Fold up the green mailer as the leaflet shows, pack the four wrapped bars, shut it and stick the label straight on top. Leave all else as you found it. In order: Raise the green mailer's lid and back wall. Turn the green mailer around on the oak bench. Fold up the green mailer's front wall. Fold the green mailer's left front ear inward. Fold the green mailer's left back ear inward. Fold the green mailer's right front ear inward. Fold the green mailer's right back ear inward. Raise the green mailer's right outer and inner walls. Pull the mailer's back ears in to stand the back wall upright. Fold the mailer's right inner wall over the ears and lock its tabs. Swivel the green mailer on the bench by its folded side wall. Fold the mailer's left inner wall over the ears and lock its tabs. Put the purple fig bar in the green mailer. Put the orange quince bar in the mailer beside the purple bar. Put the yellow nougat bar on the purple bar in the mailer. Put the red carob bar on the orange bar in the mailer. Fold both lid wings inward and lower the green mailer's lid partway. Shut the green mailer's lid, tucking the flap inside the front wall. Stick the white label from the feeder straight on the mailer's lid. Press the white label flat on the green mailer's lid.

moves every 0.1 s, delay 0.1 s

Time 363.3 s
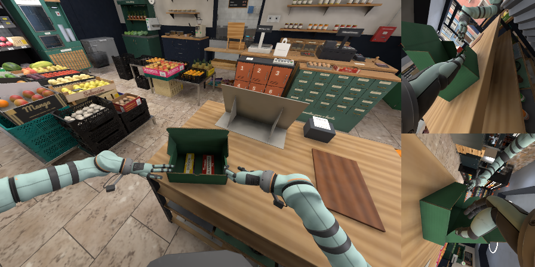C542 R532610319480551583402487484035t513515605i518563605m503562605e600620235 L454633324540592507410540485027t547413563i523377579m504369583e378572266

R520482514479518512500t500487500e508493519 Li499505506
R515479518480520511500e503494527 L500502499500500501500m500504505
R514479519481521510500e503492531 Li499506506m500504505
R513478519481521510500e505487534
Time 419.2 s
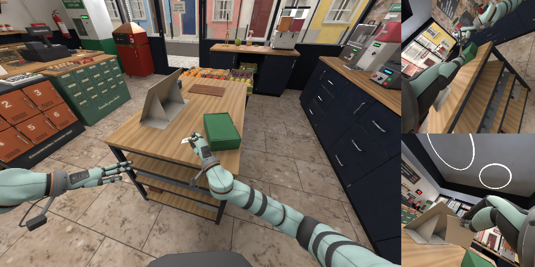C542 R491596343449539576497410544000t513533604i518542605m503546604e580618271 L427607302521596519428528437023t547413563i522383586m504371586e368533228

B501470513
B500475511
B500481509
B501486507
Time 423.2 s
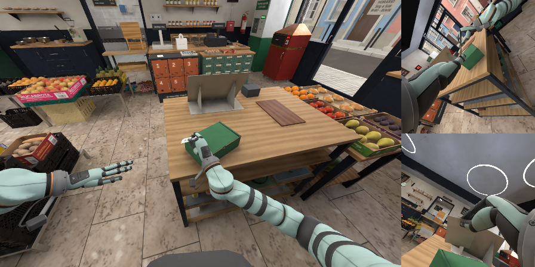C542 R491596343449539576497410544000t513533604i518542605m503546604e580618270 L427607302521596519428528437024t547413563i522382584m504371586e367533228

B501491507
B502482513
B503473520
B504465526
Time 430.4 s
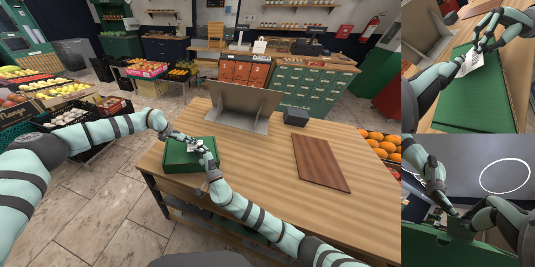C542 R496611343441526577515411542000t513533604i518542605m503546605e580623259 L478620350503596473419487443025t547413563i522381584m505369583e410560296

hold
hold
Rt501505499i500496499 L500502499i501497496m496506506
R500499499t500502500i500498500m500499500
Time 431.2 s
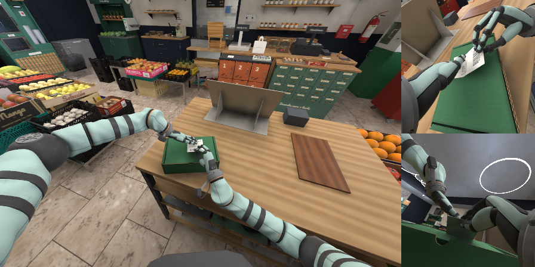C542 R496612342441526576515411542001t511531605i518543606m503546605e580623259 L478620350504596474419487443025t547413563i522382585m504370583e410561296

R503499483t502495499i500507500m500506500
R505498481t503494499i500509500 Lm494507507
R509497477t502493500e513500487 Lm495508508
R513494475t501494500i500504500
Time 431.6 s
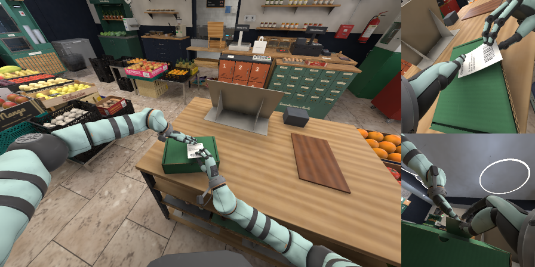C542 R498611335441526576515411542012t513526604i518550605m503552605e583624254 L478620350504596474419487443025t547413563i522382584m504370584e410561296

R522488481
R532482488
R538479493 Lm496508508
R541477495t500500501e536481490
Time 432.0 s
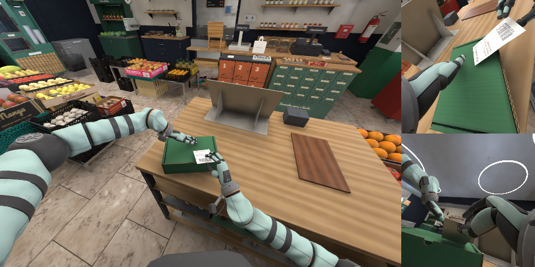C542 R507607328441527576515411543018t513522604i518553605m503553605e593622247 L478620351504596474419487443025t547413563i522382584m504370584e410561297

R541476496t500501501e536478490 Lm496508509
R538478497t500502501e531478489
R523486498 Lm496509509
Rt499502500 Lm496509509
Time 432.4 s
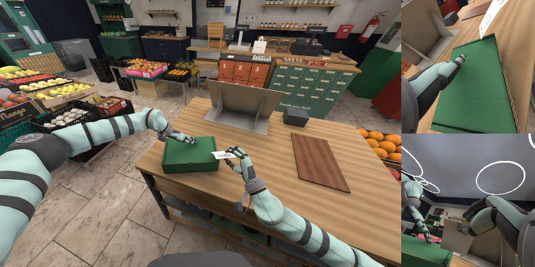C542 R526597326441527576514411543017t513523605i518553605m503553605e608613242 L478620351504596474419487443025t547413563i522382584m504370585e409561297

Rt499502500 Lm496509509
hold
Rt500502500
Lm496509510
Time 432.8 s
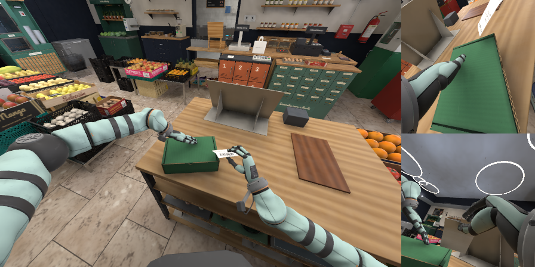C542 R527596326441526576515411542016t513525605i518553605m503553605e610612241 L478620351504596474419488443024t547413563i522382584m503371585e410561297

hold
R499499500 Lm496510510
Rt500500499 Li500500499m496512511
hold
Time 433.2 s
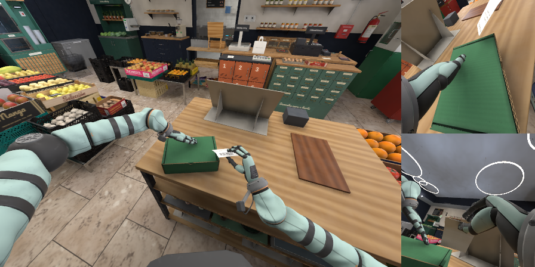C542 R527596326441526576515411542014t513526605i518553605m503553605e610612241 L478620351504596474419488443024t547413563i522381584m503371585e409561297

Rt499499499 Lm496510509
Li500497496m496509508
hold
Rt500499500
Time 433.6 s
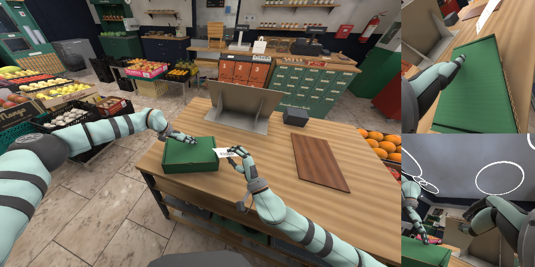C542 R527597326441526576515411542015t512525604i518553605m503553605e609612241 L478620351504596474419488443023t547413563i522383586m503371585e409561297

Rt500499501
hold
hold
Rt501500500 Lm497510510
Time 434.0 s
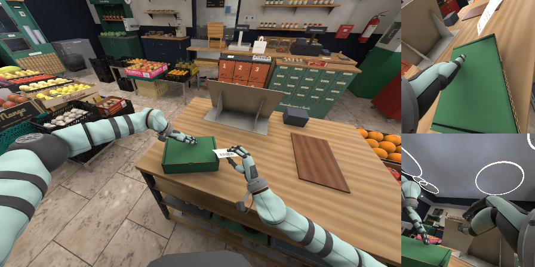C542 R527596326441526576515411542016t512524605i518553605m503553605e609612241 L478620351504596474419488443024t547413563i522382585m503371585e409561297

hold
hold
hold
Rt500501500
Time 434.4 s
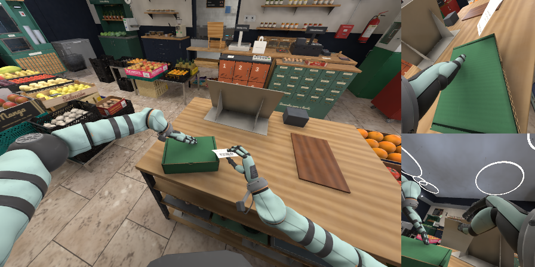C542 R527596326441526576515411542016t513524604i518553605m503553605e610612241 L478620351504596474419488443024t547413563i522382585m504371585e409561297

hold
hold
hold
hold
R489499507 L496493498
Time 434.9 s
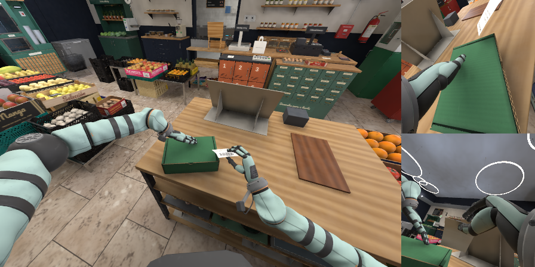C542 R527596326441526576515411542015t513525604i518553605m503553605e610612241 L478620351504596474419488443024t547413563i522382585m504371585e409561297

R479499513501502499500 L492484497497499502500
R475499515 L481482495495496501500
R475499514500502499500 L470483492494494499500m501497498
R475498513500502499500e478508522 L465483489493492498500m503493494
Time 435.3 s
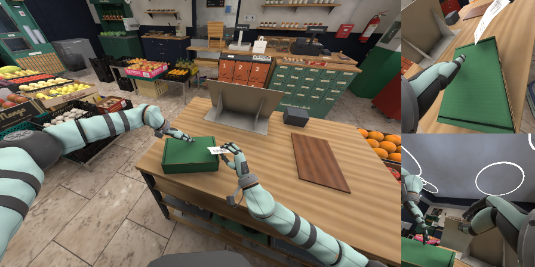C542 R521597330442526578515410541015t513525604i518553605m503553605e602616247 L476616350503596472420486442020t547413563i522382584m501380594e406557295

R476499513500502499500e478506523 L466486489493492498500m503493494
R477499514500502499500 L479492493496495498500
R477499515500502499500 L493496498m501497497
R478500515t500499500 L500498500m500497497
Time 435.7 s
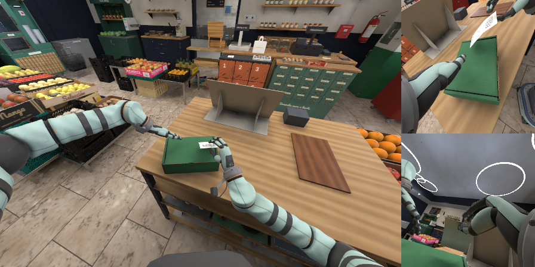C542 R509597338445526580515410540015t513525604i518553605m503553605e593620256 L462610346510593464427483434023t547413563i522382584m503373588e397554289

R479501513500502500500
R483503509 Lm500498497
R487505506 Lm500499499
R490506505 Li500500499m500501500
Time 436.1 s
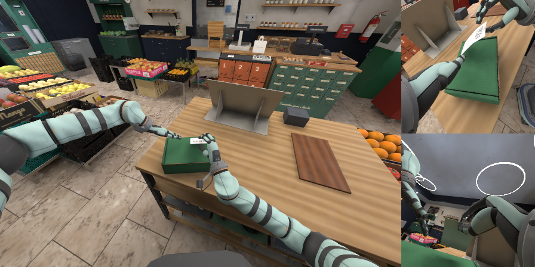C542 R501598343448526581516410540016t513524605i518553605m503553605e582622261 L461610346511593464427482434024t547413563i522381584m504371585e396554289

R492507504e493498507 Lm500501501
R496504502e497498506
R499501500t500501500e499499502 Li501497496
Re499500501
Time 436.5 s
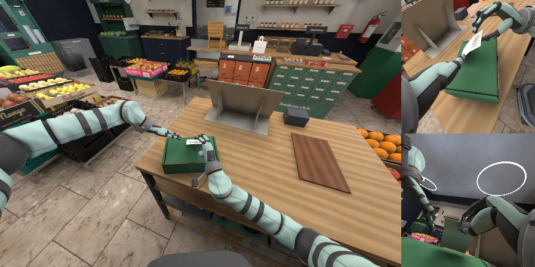C542 R496601346448526581516410540016t513524605i518553605m503553605e579622264 L461610346511593464427483434023t547413563i522383586m504371585e397554289

hold
hold
hold
R501498499
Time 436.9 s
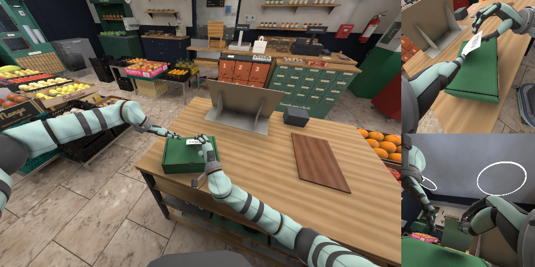C542 R496601346448527581516410540015t513525604i518553605m503553605e578622264 L461610346510593464427483434024t547413563i522382585m504371585e397554289

R502498499t499500500
hold
hold
hold
R499500498
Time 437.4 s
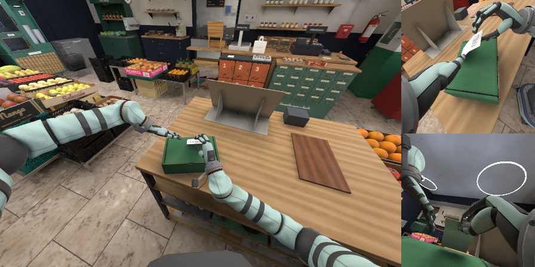C542 R496601346448527581516410540015t512525604i518553605m503553605e579622263 L461610346510593464427483434024t547413563i522382585m504371585e397554289

R498502498500499499500
R498503499
R499503499500499500500t501500500 L502499499501501501500
R500505496 L507500503506508503500
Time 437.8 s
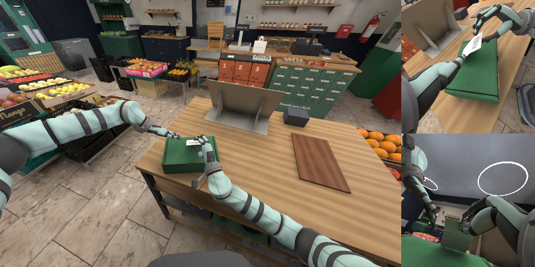C542 R496602346447527581515410540015t512525604i518553605m503553605e579622264 L461610346510593464427483434024t547413563i522382585m504371585e397554289

R501507494t501499500 L513502507512515505500
R501509494 L515503508515518506500
R501510495 L516504508516518506500
R501509496 L515504508515518506500
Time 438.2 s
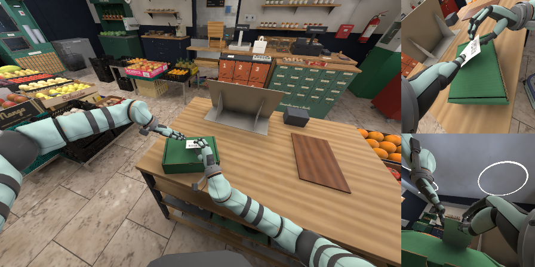C542 R496606344447527580515410540016t513524605i518553605m503553605e579622262 L465611349499597477416486447024t547413563i522382584m504371585e401554292

R500508496 L514504507514517506500
L512506504511511504500
R500501499t500501500 L509508502506506502500i500498497
L507510501
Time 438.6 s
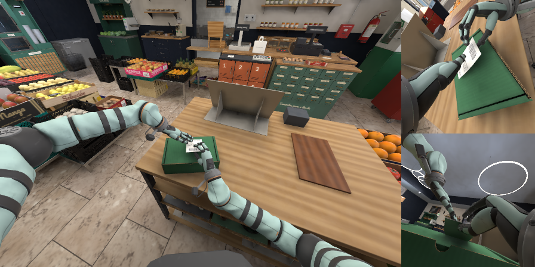C542 R495610343447527580515410540016t513524605i518553605m503553605e579623260 L471614353488599499407488465024t547413563i522382584m504371585e406555295

L505510500
R501498499 L502508499
L499506499
L499506498
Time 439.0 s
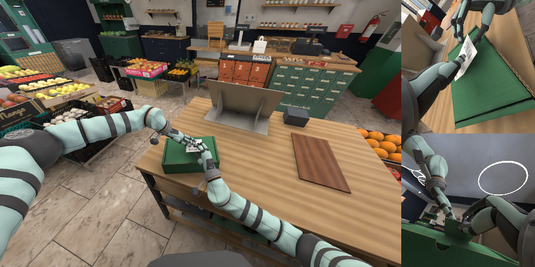C542 R495610343447527580515410540015t513525604i518553605m503553605e579623260 L473619354487599500406488467024t547413563i522382584m504371585e408557296

Rt499500500 L499506498
L499504499
Li501498497
Lm500503503
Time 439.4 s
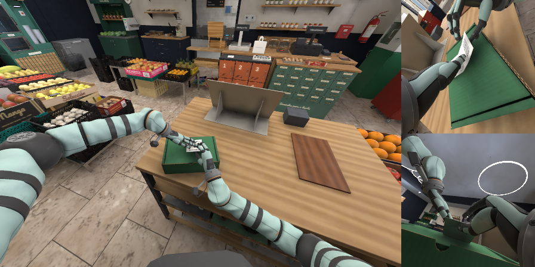C542 R496610343447527580515410540016t512525605i518553605m503553605e579623260 L473621354488599501406489467026t547413563i522381583m504369583e408559296

Li501498497m500504504
Rt501500500 Lm500504505
Li500498496m500503504
Li500498496
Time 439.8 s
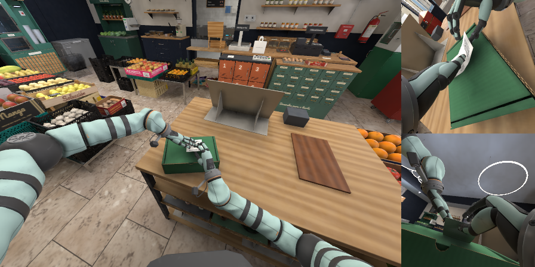C542 R496610343447527580515410540016t512525605i518553605m503553605e579623260 L473621354489599501406490467026t547413563i522380583m504369583e408559295

Li500498496m500505505
Li501499496m500505506
hold
L500502499
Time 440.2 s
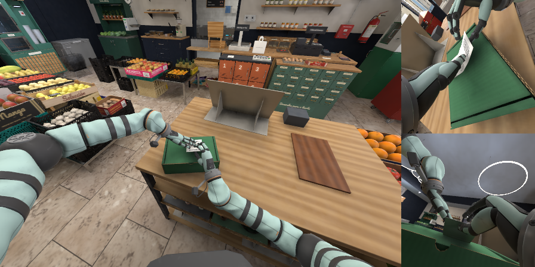C542 R496610343447527580515410540016t512525605i518553605m503553605e579623260 L473621354489599501406490467026t547413563i522379581m504369583e408559295

L500503499i500500501m500506507
R500499498 Li500499501
R500500496 Lm499507508
R501500495 Li499501501
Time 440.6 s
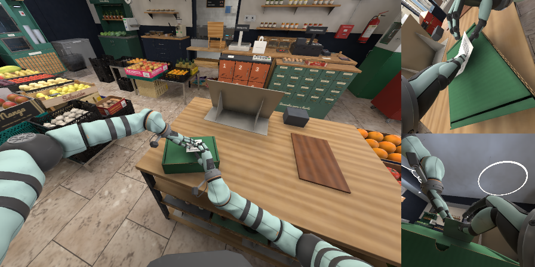C542 R496610343447527580515410540016t512524605i518553605m503553605e579623260 L473622354489599502406490467027t547413563i523379580m504369583e408560295

R501500494t502501499 L500502498m499508508
R501500493t502502499 Lm499508508
R501499494 Lm499508509
Rt503504499
